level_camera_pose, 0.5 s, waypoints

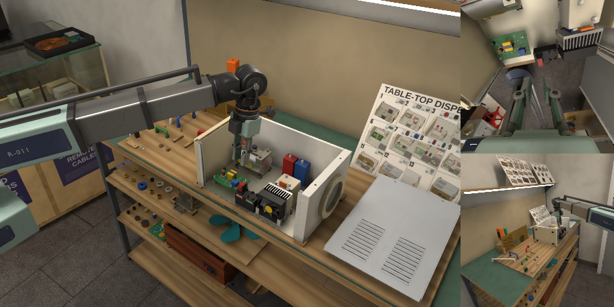R 16 645 842, -11 99 -10, 65 0 -76, 22. Base. Camera 829, -1 60 80, 100 2 0
R504661460489599490565500424022 B500500500

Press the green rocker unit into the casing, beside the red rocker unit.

R481645481490599499507500400022
